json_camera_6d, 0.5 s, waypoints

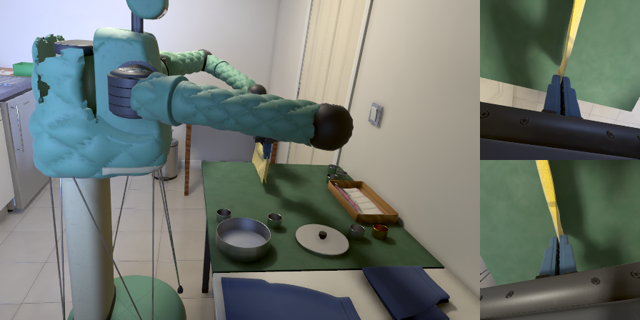R 109 -18 1417, -2 87 50, 99 -5 12, 2. L 82 -99 1616, 2 97 24, -99 5 -13, 2. Base. Camera 646, 9 -93 -36
{"right": {"position": [0.109, -0.018, 1.417], "rotation": [-0.133, -0.498, 0.857, 0.991, -0.051, 0.124], "gripper": 0.002}, "left": {"position": [0.082, -0.099, 1.616], "rotation": [0.134, 0.239, -0.962, -0.991, 0.048, -0.126], "gripper": 0.002}, "base": [0.000, 0.000, 0.000]}

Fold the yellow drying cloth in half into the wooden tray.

{"right": {"position": [0.183, -0.014, 1.365], "rotation": [-0.145, -0.496, 0.856, 0.988, -0.124, 0.095], "gripper": 0.000}, "left": {"position": [0.157, -0.094, 1.564], "rotation": [0.124, 0.239, -0.963, -0.988, 0.121, -0.097], "gripper": 0.000}, "base": [0.000, 0.000, 0.000]}
